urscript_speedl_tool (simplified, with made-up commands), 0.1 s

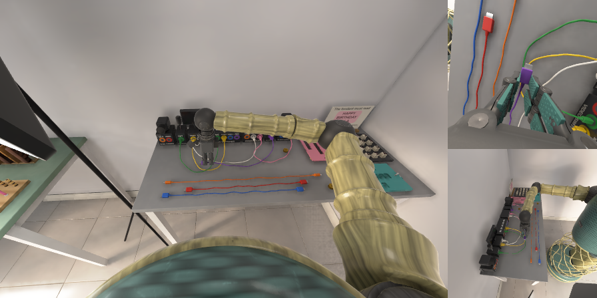R -77 562 490, -3 100 -1, -8 1 100, 19. Base. Camera 647, 0 71 71, 100 0 0

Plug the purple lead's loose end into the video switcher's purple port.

speedl(in_tool([-0.095, 0.098, -0.025, -0.03, 0.02, 1.05]), a=5)
rq_move(255)
set_base([0.000, 0.000, 0.00])
